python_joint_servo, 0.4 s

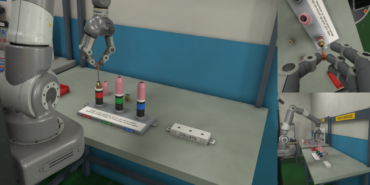R joints -21 11 5 108 -19 76 -159, 469 210 223, -8 2 -100, -95 31 8, 8, tips 0 -16 176, 30 23 178, 0 15 179, -30 23 178. Torso joints 716. Camera -243 -601 570, 70 58 -41, 65 -76 3
arm.servo_j([-0.359, 0.195, 0.089, 1.880, -0.331, 1.333, -2.770])
arm.gripper.move(0.008)
arm.move_thumb(0.000, -0.016, 0.176)
arm.move_index(0.030, 0.023, 0.178)
arm.move_middle(0.000, 0.015, 0.179)
arm.move_ring(-0.030, 0.023, 0.178)
torso.move(0.716)

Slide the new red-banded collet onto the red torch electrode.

arm.servo_j([-0.406, 0.225, 0.037, 1.917, -0.291, 1.250, -2.754])
arm.gripper.move(0.000)
arm.move_thumb(0.000, -0.014, 0.175)
arm.move_middle(0.000, 0.011, 0.177)
arm.move_ring(-0.030, 0.024, 0.178)
